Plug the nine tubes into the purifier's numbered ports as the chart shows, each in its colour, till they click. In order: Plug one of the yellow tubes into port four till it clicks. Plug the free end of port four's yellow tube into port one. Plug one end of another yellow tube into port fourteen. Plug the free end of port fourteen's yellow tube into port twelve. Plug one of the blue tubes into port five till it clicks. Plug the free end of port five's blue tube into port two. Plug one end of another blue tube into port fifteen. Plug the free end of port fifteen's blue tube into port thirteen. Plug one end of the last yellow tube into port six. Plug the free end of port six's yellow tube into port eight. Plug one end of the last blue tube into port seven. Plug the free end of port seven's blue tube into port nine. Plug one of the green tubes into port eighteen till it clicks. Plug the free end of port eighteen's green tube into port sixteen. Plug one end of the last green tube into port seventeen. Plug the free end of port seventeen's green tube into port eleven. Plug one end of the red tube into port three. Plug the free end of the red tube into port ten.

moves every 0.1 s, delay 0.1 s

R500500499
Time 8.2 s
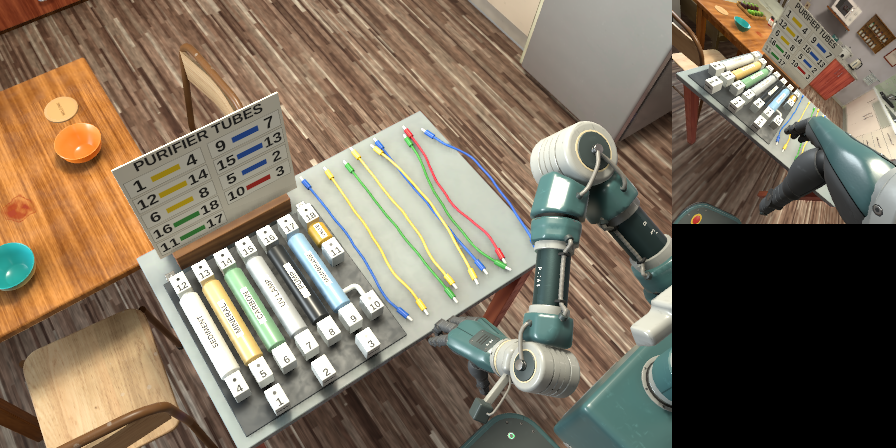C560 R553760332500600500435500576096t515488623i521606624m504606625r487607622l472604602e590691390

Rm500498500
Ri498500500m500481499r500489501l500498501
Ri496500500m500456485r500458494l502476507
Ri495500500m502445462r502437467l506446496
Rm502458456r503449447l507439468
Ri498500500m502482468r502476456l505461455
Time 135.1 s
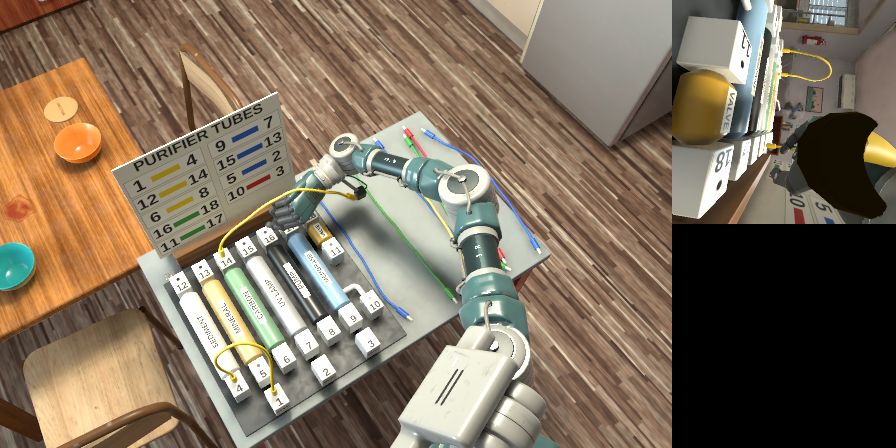C560 R464797428414552500489481402012t515528624i515566625m507544574r490540566l479539560e561741403

hold
hold
hold
hold
hold
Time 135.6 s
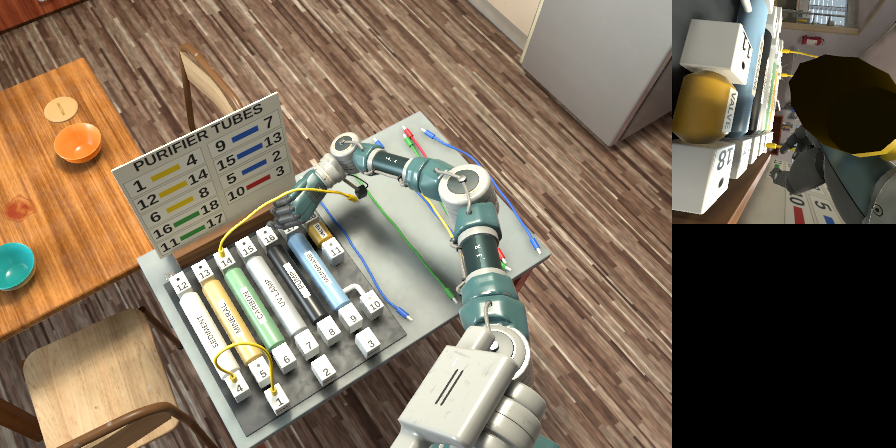C560 R464797428414552500489481402012t515528624i515566625m507544574r490540566l479539560e561741403

hold
hold
hold
R511499492
R523499486
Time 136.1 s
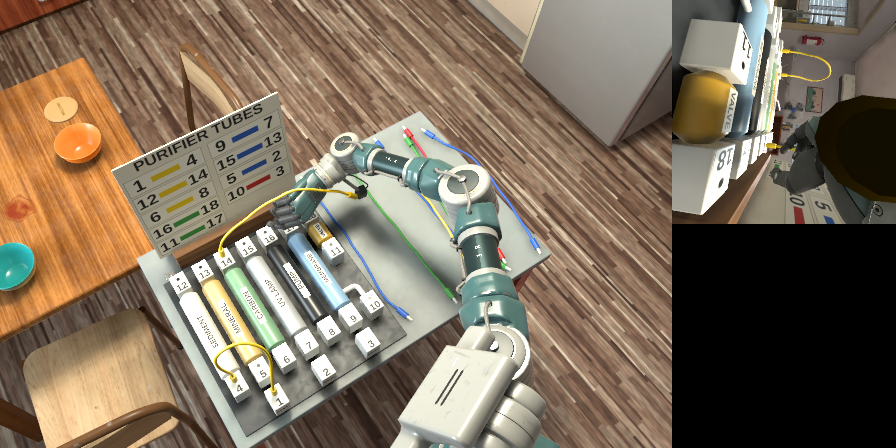C560 R464797427414552499489481402012t515528624i515566625m507544574r490540566l479539560e563741403

R536498483
R541498482500500500500
R544499483500500499500
R544501485500500498500
R544502488500500495500
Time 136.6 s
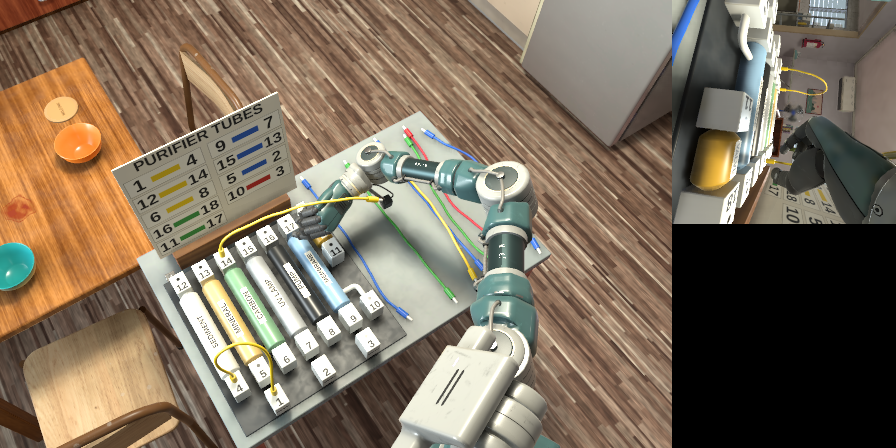C560 R483797420415553500488481402012t515528624i515566625m507544574r490540566l479539560e584735401

R543503490500500492500
R542503492501499489500
R542503493501499488500
R541504495501500487500
R540505496501500486500
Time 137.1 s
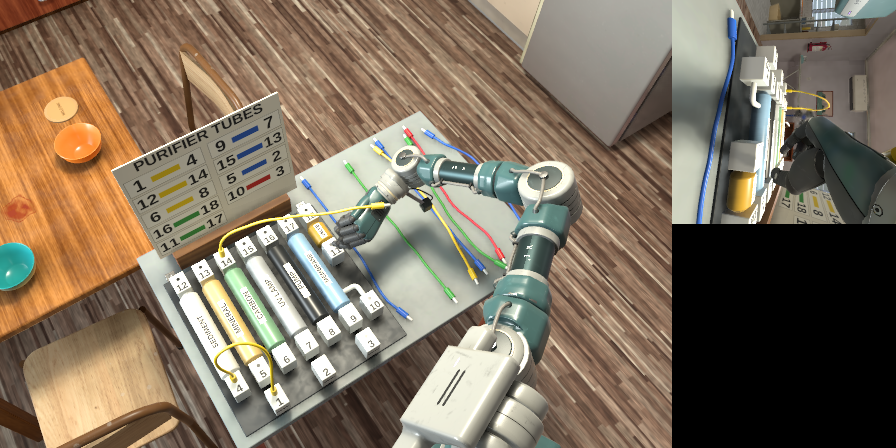C560 R505799416424565501486485402012t515528624i515566625m507544574r490540566l479539560e598728396

R538506497501500486500
R536506498501500487500
R534507499501500488500
R533508499500499489500
R532508500500500490500e509499495
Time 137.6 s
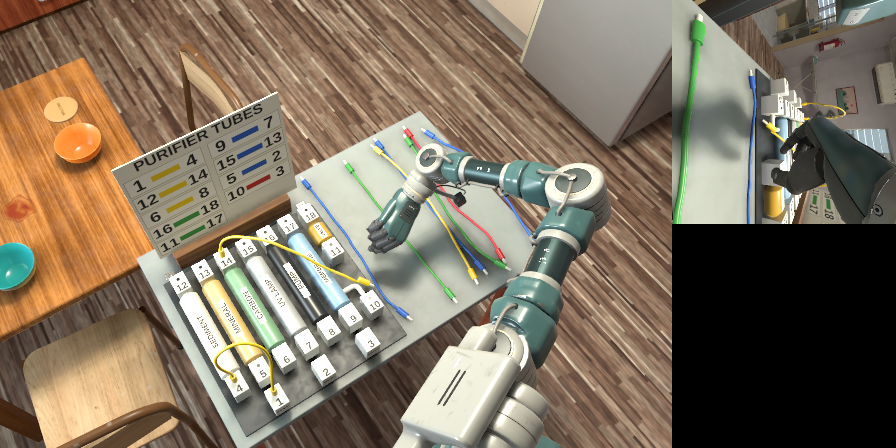C560 R524804415441581502483490402012t515528624i515566625m507544574r490540566l479539560e605724392

R531508502501500491500
R529506502501500492500
R527505503501500493500
R525504505500500495500
R523503506500500496500
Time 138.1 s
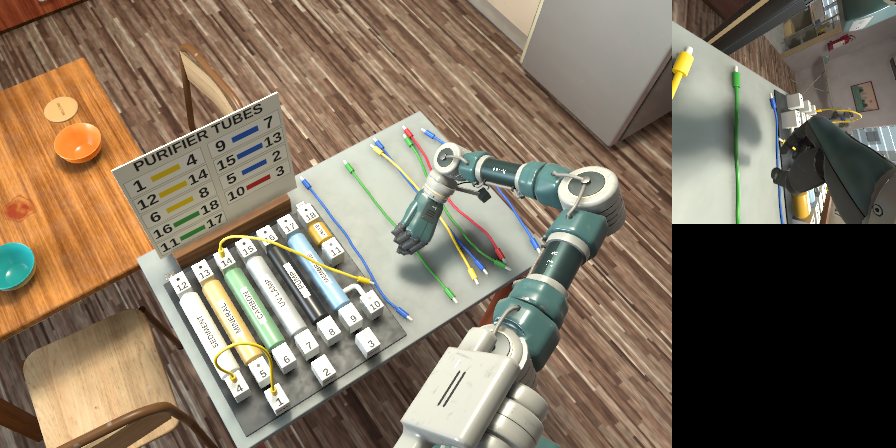C560 R539808417453588503481494402012t515528624i515566625m507544574r490540566l479539560e609723389

R515501504
hold
hold
hold
hold
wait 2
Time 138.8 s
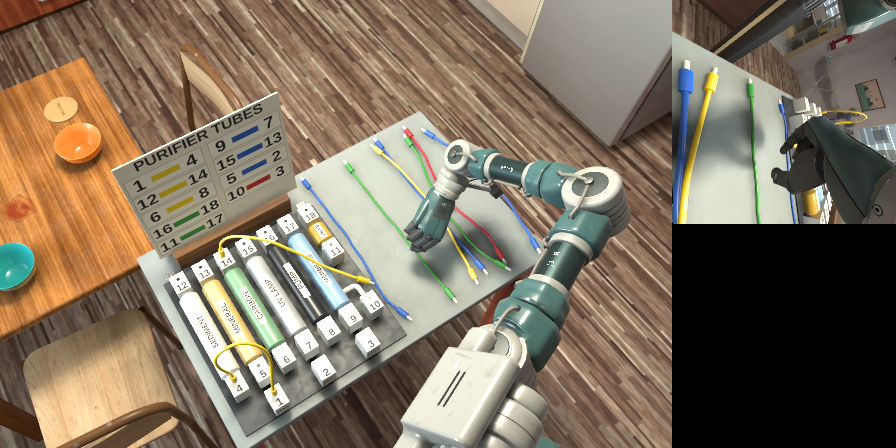C560 R544808419455589503481494402012t515528624i515566625m507544574r490540566l479539560e610722389

R499500499
hold
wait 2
R498491500499499500500
R494484502497497499500
R482486503493494498500
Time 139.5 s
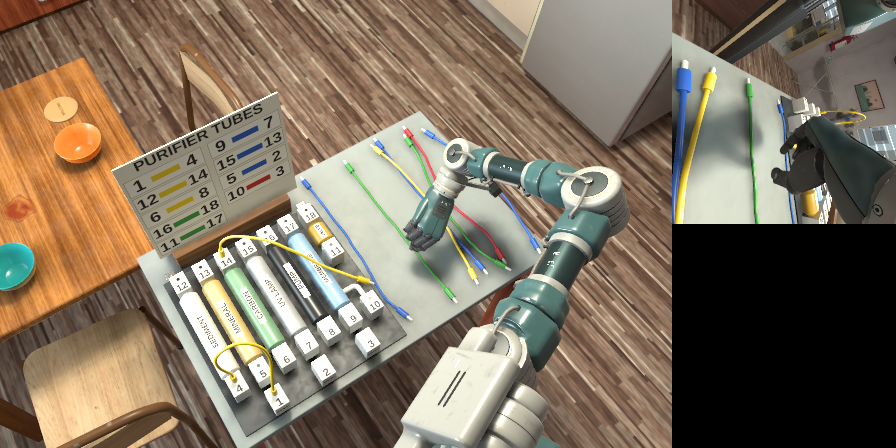C560 R543805419455589501483492402012t515528624i515566625m507544574r490540566l479539560e609723389

R471495502490491496500
R464501498489489494500
R464501494489488492500e454520522
R466499489491487491500e453515519
R468498485492487490500
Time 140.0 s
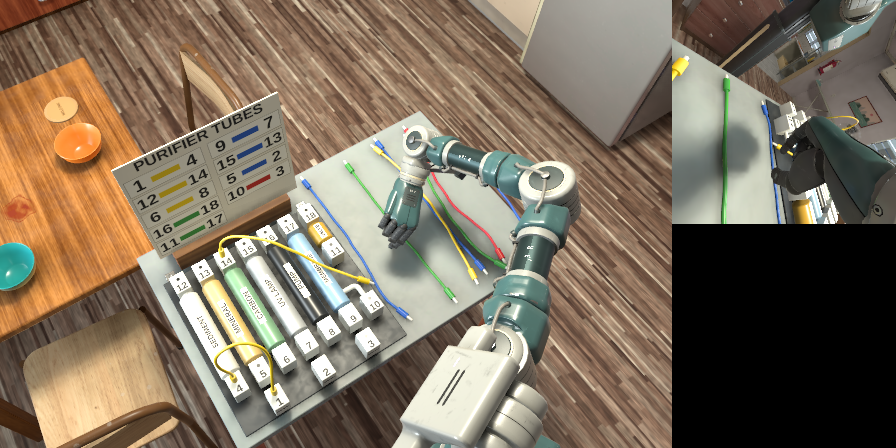C560 R527804417467592477500475403012t515528624i515566625m507544574r490540566l479539560e590731399

R471499481493487489500
R474501479494488488500
R477503476495488488500
R480507474495489488500
R486511475496490490500
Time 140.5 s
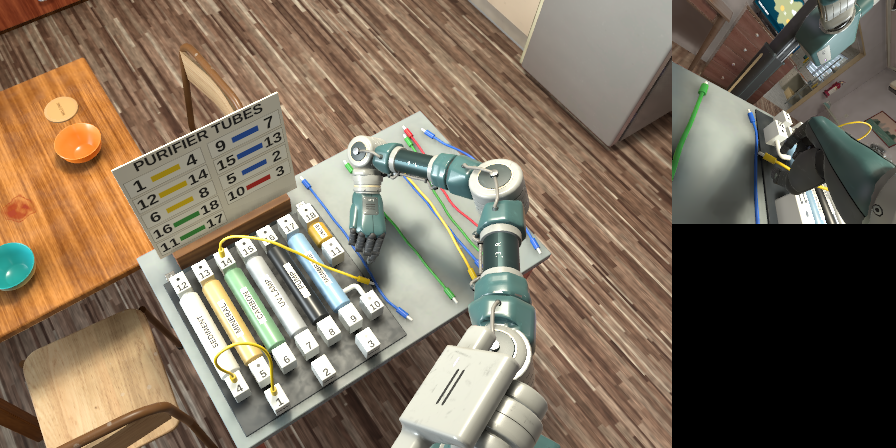C560 R515806407493592462514464408012t515528624i515566625m507544574r490540566l479539560e571737403

R491514479497493492500
R497510487
R500504494500499498500
hold
hold
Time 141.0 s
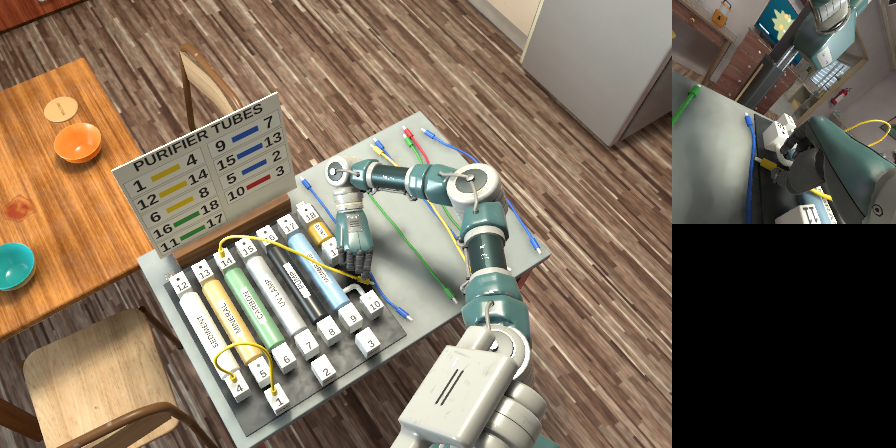C560 R514810401503592460517460410012t515528624i515566625m507544574r490540566l479539560e565740403

R500499499
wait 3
R499507497497502495500
R498514496495504491500
R498517495496504492500
R500512495499502497500
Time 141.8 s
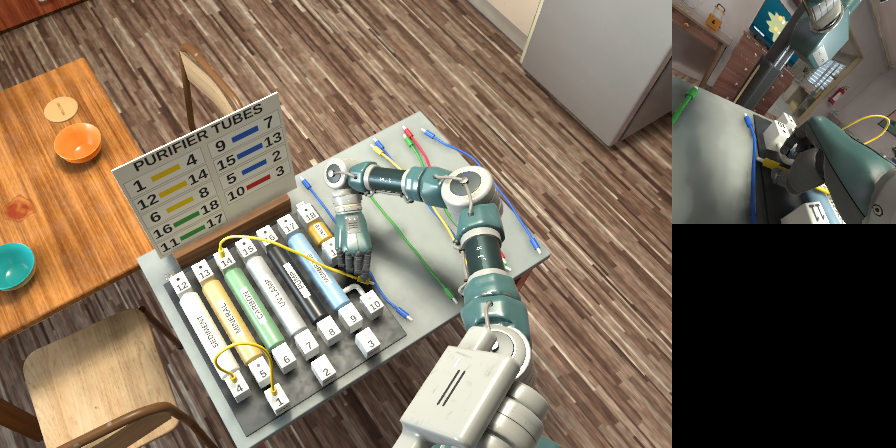C560 R513814400508589456511455411012t515528624i515566625m507544574r490540566l479539560e560744403

R502507495
R501504496
R500503497
hold
Rt500497501
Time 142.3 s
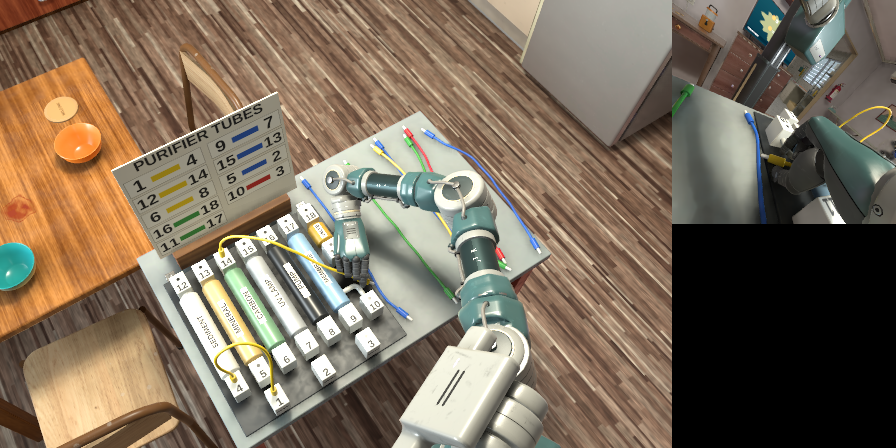C560 R513816399509589456509455411009t515531624i515566625m507544574r490540566l479539560e560744403

Rt500496501
Rt500495501
Rt500494501
hold
Rt500493501
hold
Rt500501501i500496500
hold
Rt500502501i500496500
Rt499503500i500496500
Rt499503500i500496500
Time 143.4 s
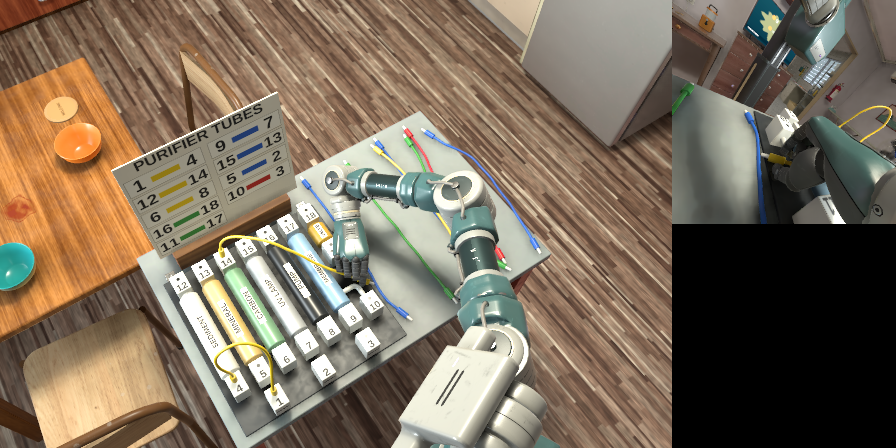C560 R513817399509589456509455411003t516534624i515561625m507544574r490540566l479539560e560745403

Ri500495500
Rt500506498i501492497m499500499r500500499l500501499
Rt502515494i503483493m500500497r500500497l501500497
Rt503523490i505476489l501500497
Ri504478490m500500497r500500497l501500497
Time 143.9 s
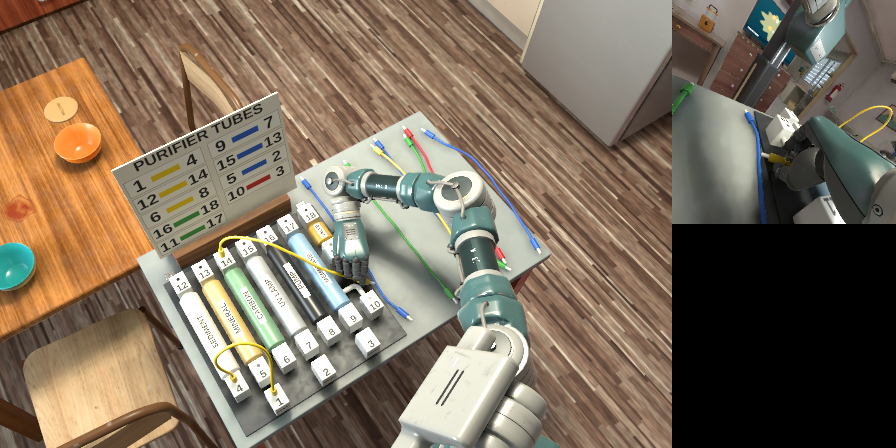C560 R513817399509589455509455411000t515536623i516558625m507544572r490540564l479539558e560745403

Ri504477490m500500497r500500497l501500497
Rt502519493i504480492m500500497r500500497
Rt501511496i500487495m500500497r500500497l500500498
Rt502508497i498490496m500500497r500501497l500500498
Rm500500497l500500498
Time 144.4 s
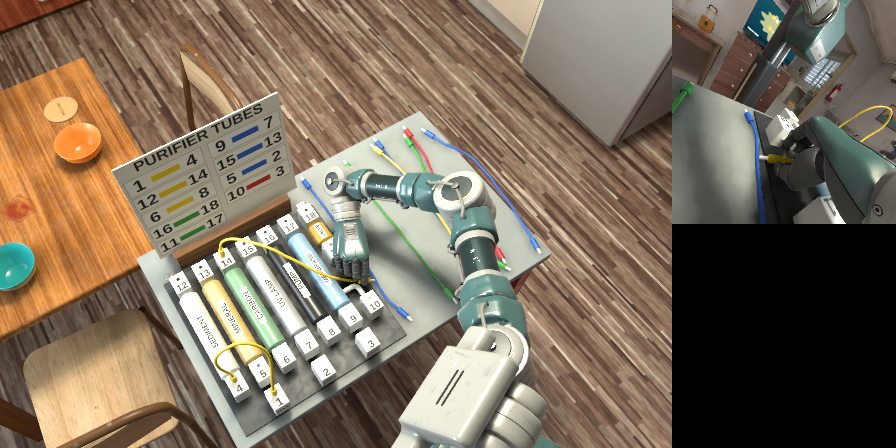C560 R513817399509589455509455411000t515536623i518558625m506544567r490540560l479539554e560745403

Rt503510497i500491497m500500497r500501497l500501498
Rm500500497
hold
Rm500501498r500501499l500501499
hold
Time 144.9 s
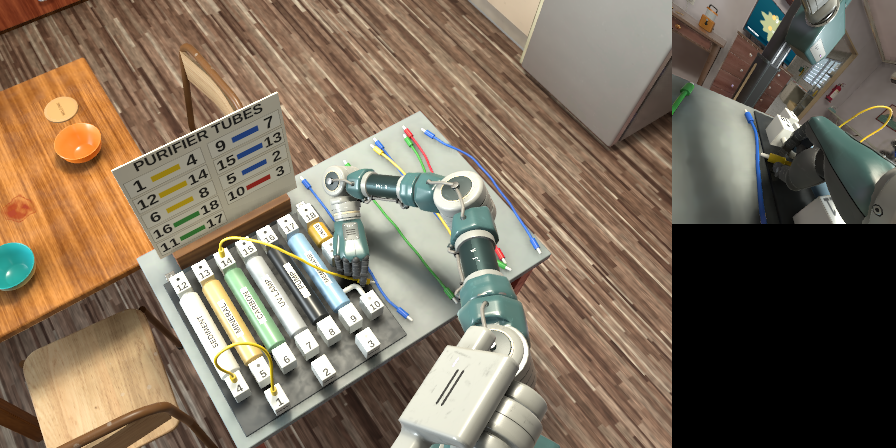C560 R513817399509589455509455411001t516536624i516559625m507545563r490542557l478541551e560745403

hold
Rr499501499l500501499
hold
R500493499
R500485500
R497473502500501502500
R494464502500502504500e507484504
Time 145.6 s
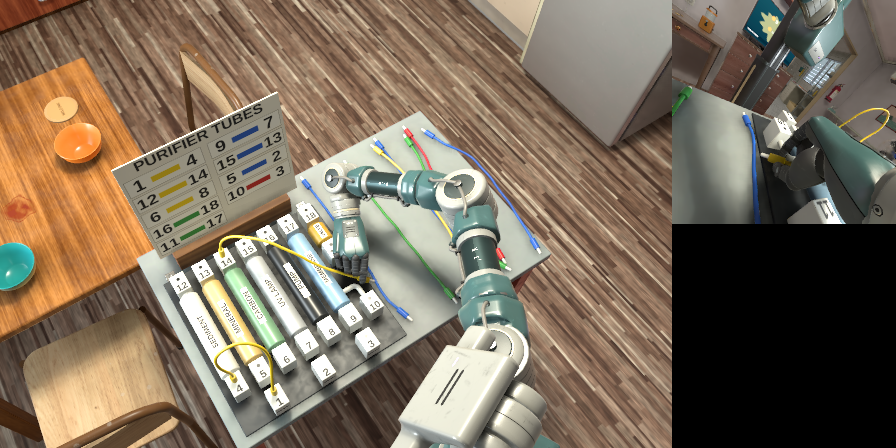C560 R513812400508589455509455411001t516536624i516559625m507545563r490542556l478542551e562742403

R489459500499504509500
R484459498498506514500t502511497i501490497r500501500
R481463497497509517500t503514495i502487495
R478469496497511517500t503516494i502484494
R477476495497512516500t503518493i503482492
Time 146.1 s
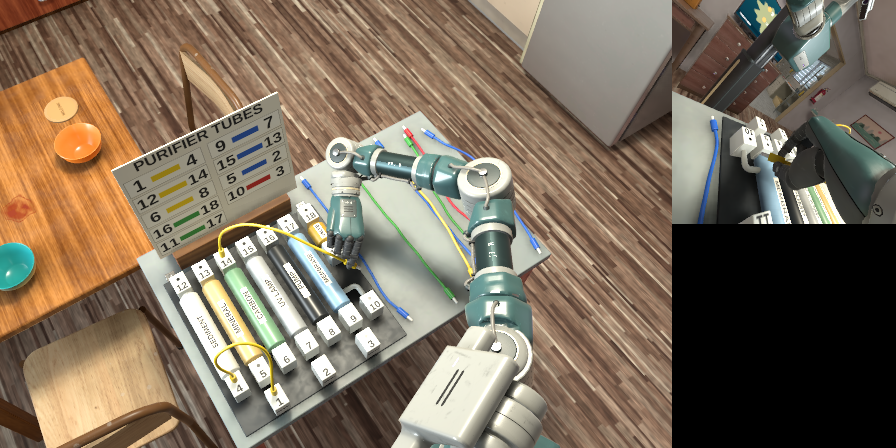C560 R503793400482587453509454412001t517536624i516558625m507545563r490543556l478542551e570735404

R475480495496513516500t502521492i503480491
R474483494496515514500t502518493i503482493
R473484494496516513500t502516494i503485494
R471486493497517511500t502518493i503483493
R470488493497518510500t502521492i504480492
